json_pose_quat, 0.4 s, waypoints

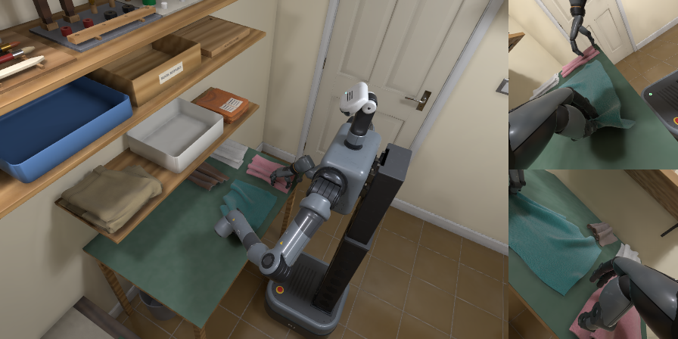R 347 -152 68, 1 -1 -100, 99 16 0, 60, tips 16 8 123, 27 85 125, 6 85 124, -16 85 121. L 403 226 40, 0 -3 -100, -14 99 -3, 0, tips 16 -51 121, 25 -66 125, 6 -69 123, -14 -60 120. Base. Camera -9 998 1365, 29 -64 -71, -88 -47 7
{"right": {"position": [0.347, -0.152, 0.068], "rotation": [0.006, 0.649, 0.761, -0.003], "gripper": 0.060, "thumb": [0.016, 0.008, 0.123], "index": [0.027, 0.085, 0.125], "middle": [0.006, 0.085, 0.124], "ring": [-0.016, 0.085, 0.121]}, "left": {"position": [0.403, 0.226, 0.040], "rotation": [0.001, -0.072, 0.997, -0.015], "gripper": 0.000, "thumb": [0.016, -0.051, 0.121], "index": [0.025, -0.066, 0.125], "middle": [0.006, -0.069, 0.123], "ring": [-0.014, -0.060, 0.120]}, "base": [0.000, 0.000, 0.000]}

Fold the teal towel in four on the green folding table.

{"right": {"thumb": [0.017, 0.009, 0.123], "middle": [0.006, 0.086, 0.124]}, "left": {"position": [0.403, 0.237, 0.039], "rotation": [0.000, -0.072, 0.997, -0.014], "thumb": [0.021, -0.074, 0.107], "index": [0.023, -0.045, 0.117], "middle": [0.006, -0.063, 0.121]}}
